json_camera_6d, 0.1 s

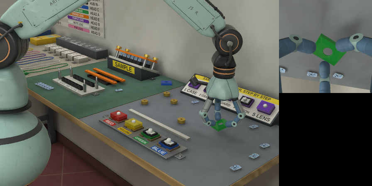R 235 91 1080, 0 93 36, 90 -16 40, 34, tips 0 -24 132, 23 12 133, -23 12 133. Base. Camera 1327, 0 -93 -36
{"arm": {"position": [0.235, 0.091, 1.080], "rotation": [-0.434, -0.326, 0.840, 0.901, -0.158, 0.404], "gripper": 0.034, "thumb": [0.000, -0.024, 0.132], "index": [0.023, 0.012, 0.133], "middle": [-0.023, 0.012, 0.133]}, "base": [0.000, 0.000, 0.000]}

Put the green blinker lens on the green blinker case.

{"arm": {"position": [0.223, 0.089, 1.079], "rotation": [-0.526, -0.308, 0.793, 0.851, -0.191, 0.490], "gripper": 0.020, "thumb": [0.000, -0.024, 0.132], "index": [0.019, 0.011, 0.131], "middle": [-0.019, 0.011, 0.131]}, "base": [0.000, 0.000, 0.000]}
